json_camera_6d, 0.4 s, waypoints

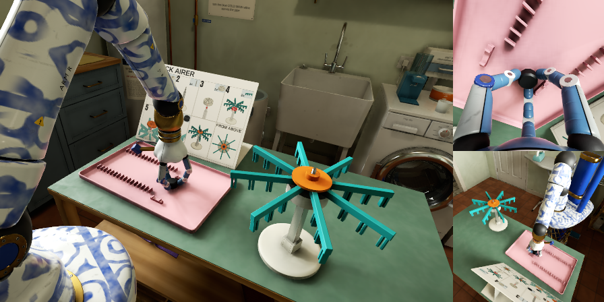R -163 91 766, -7 85 52, 37 -46 81, 29, tips 0 -23 146, 20 11 146, -19 11 147. Camera 514, 8 -85 -53
{"arm": {"position": [-0.163, 0.091, 0.766], "rotation": [-0.928, -0.248, 0.278, 0.366, -0.463, 0.807], "gripper": 0.029, "thumb": [0.000, -0.023, 0.146], "index": [0.020, 0.011, 0.146], "middle": [-0.019, 0.011, 0.147]}}

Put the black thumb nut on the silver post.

{"arm": {"position": [-0.162, 0.087, 0.764], "rotation": [-0.928, -0.248, 0.278, 0.366, -0.463, 0.807], "gripper": 0.012, "thumb": [0.000, -0.007, 0.139], "index": [0.000, 0.000, 0.135], "middle": [0.001, 0.000, 0.136]}}
